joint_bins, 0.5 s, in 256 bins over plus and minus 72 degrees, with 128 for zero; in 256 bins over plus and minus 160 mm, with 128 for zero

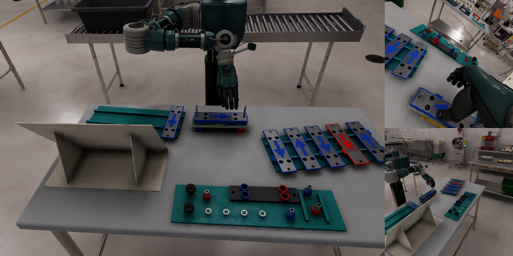R joints 95 27 -95 124 54 -83 101, 459 58 155, 0 14 -99, 100 3 1, 68, tips 15 5 124, 21 88 126, 4 88 125, -12 88 122, -27 90 109. Torso joints 704. Base. Camera 1307 -15 751, -75 -8 -66, -8 100 -4

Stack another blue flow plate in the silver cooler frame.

128 129 128 129 128 128 128 180 128 128 128 128 128 128 128 128 128 128 128 128 128 128 128 128 145 231 128
